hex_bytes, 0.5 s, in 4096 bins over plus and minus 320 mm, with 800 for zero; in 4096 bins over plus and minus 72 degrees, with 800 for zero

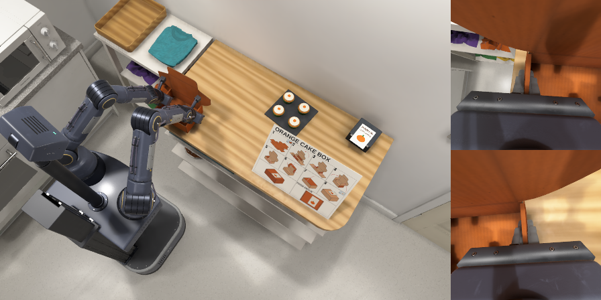R -142 1649 870, 27 87 42, 85 0 -53, 6. L -300 1650 969, 26 87 42, 85 0 -53, 6. Base. Camera 1671, 0 93 38, 100 0 0

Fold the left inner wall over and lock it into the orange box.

7F28087FA7E2803833C2C81780880E7E27F9831C7F800800800
